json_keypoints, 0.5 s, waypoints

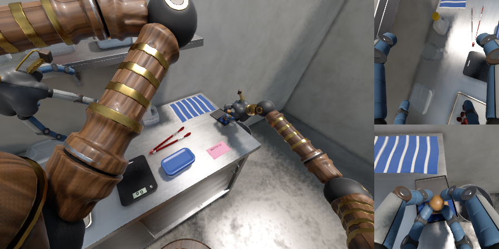R 922 -50 80, 56 52 -64, 15 -83 -54, 31, tips 0 -25 179, 25 0 179, 0 26 179, -25 0 179. L 390 497 430, 62 9 -78, 20 -98 4, 195, tips 0 110 179, 110 0 179, 0 -110 179, -110 0 179. Camera 116 21 725, 68 18 -71, 26 -97 0
{"right": {"points": [854.3, -113.0, 157.1, 917.7, -29.3, 93.6, 925.5, -71.2, 66.3], "thumb": [0.0, -24.5, 179.1], "index": [25.2, 0.0, 179.1], "middle": [0.4, 25.7, 178.6], "ring": [-24.8, -0.4, 178.5]}, "left": {"points": [315.9, 486.4, 524.1, 410.9, 391.9, 434.5, 368.8, 602.9, 426.0], "thumb": [0.0, 109.8, 178.8], "index": [109.9, 0.0, 178.8], "middle": [0.0, -109.9, 178.8], "ring": [-109.9, 0.0, 178.8]}}

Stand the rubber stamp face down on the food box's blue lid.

{"right": {"points": [854.5, -112.3, 156.8, 916.3, -20.6, 98.4, 927.1, -78.6, 60.8], "thumb": [0.0, -35.5, 179.0], "index": [34.9, 0.0, 179.0], "middle": [0.3, 35.5, 178.6], "ring": [-35.5, -0.4, 178.5]}, "left": {"points": [315.9, 486.6, 523.9, 411.1, 392.0, 434.4, 369.0, 603.1, 425.9]}}
